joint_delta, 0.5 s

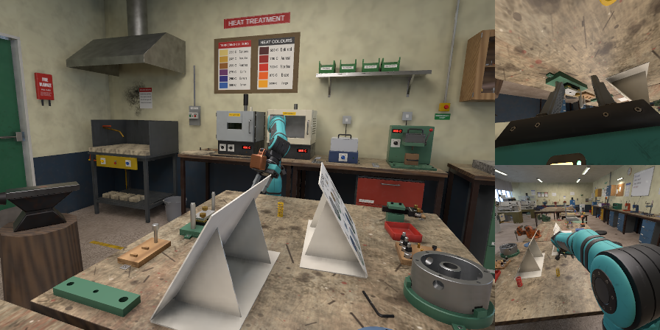R joints -31 4 101 -31 50 56, 735 294 134, 59 -11 -80, 18 98 -1, 51. Base. Camera 1774 945 445, -81 -56 -17, -57 82 2

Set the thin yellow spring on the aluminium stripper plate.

R386442659184365783500 B500500500
